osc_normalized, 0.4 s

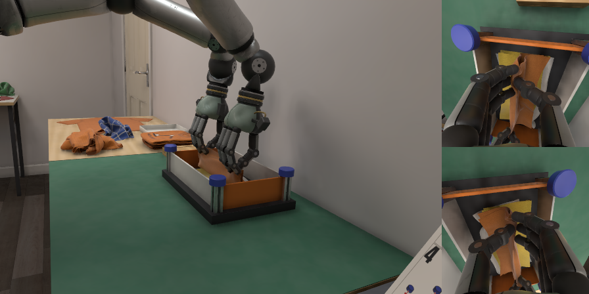R 603 0 99, -20 1 -98, -98 0 20, 1, tips 0 -10 144, 23 3 145, 0 9 148, -23 4 146. L 606 183 100, -20 -1 -98, 98 0 -20, 0, tips 0 7 143, 23 -4 145, 0 -11 147, -23 -5 145. Base. Camera 223 -684 330, 43 87 -23, 90 -44 4

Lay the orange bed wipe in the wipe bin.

[-0.112, -0.002, -0.116, 0.001, 0.077, 0.001, 1.00, 0.000, 0.000, 0.000, 0.000, 0.000, 0.000, 0.000, 0.000, 0.000, 0.000, 0.000, 0.000, -0.115, 0.000, -0.113, 0.000, 0.077, 0.000, 1.00, 0.000, 0.000, 0.000, 0.000, 0.000, 0.000, 0.000, 0.000, 0.000, 0.000, 0.000, 0.000, 0.000, 0.000, 0.000]
